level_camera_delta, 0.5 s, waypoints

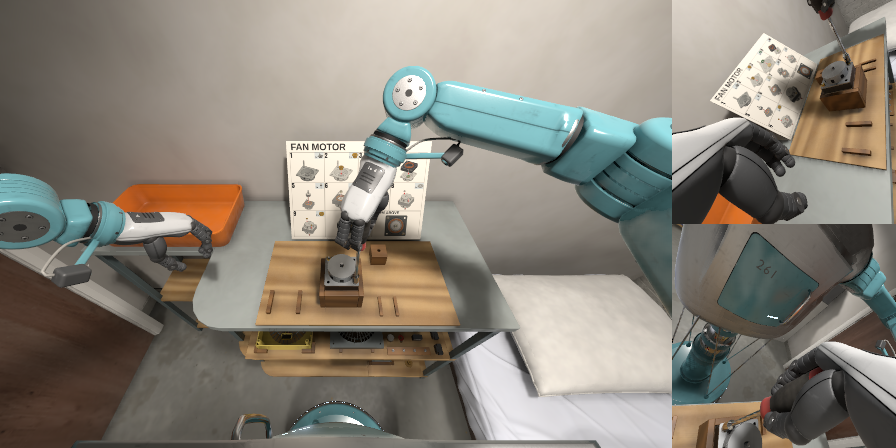R 43 310 254, -1 100 3, -64 1 -77, 18, tips 15 29 124, 23 62 125, 6 62 124. L -287 374 255, 1 100 -1, -64 0 -76, 31, tips 15 -24 124, 24 -70 125, 6 -70 125. Base. Head 0 47. Camera 575, 0 73 68, 100 0 0

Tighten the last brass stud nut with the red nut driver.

R500506501500539499484t501514496i499494498m500494498 L500500500500500500499t499500500i500500500m500500500 B500500500 E501500
